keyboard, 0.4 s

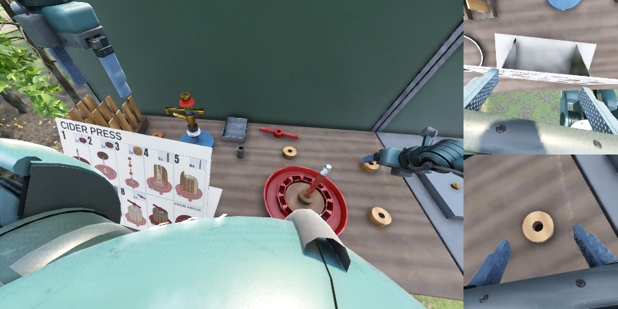R 517 470 348, 18 83 52, 94 0 -33, 86. L -262 168 321, 0 100 0, 93 0 -37, 110. Base. Head 22 50. Camera 536, 0 77 64, 100 0 0

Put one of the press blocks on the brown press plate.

R> d2 f5 w3
